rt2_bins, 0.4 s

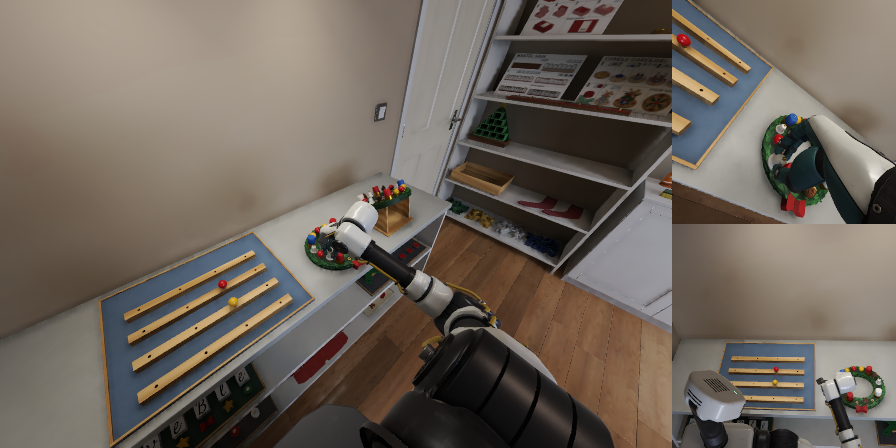R 463 -397 939, 0 0 -100, 100 -6 0, 12, tips 15 31 124, 23 58 126, 6 58 125, -10 42 56, -22 42 51. Base. Camera 70 -63 1473, 58 -53 -62, -66 -75 2

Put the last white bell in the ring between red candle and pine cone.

0 127 69 115 129 128 92 255 128 128 128 128 128 128 128 128 128 128 128 128 128 128 128 128 128 128
